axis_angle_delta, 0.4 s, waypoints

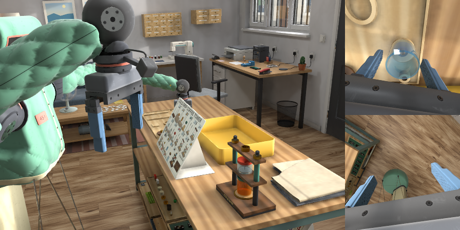R 587 -652 521, 0 0 -100, -43 -90 0, 110. L 712 716 68, 0 0 -100, 100 7 0, 76. Base. Camera 707 -1216 742, -3 95 -32, 100 2 -5

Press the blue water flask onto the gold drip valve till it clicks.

right position: -0.1 0.0 0.0; rotation: 0.73 -0.67 -0.07 0.1
left position: 0.0 0.0 -0.4; gripper: 3.6
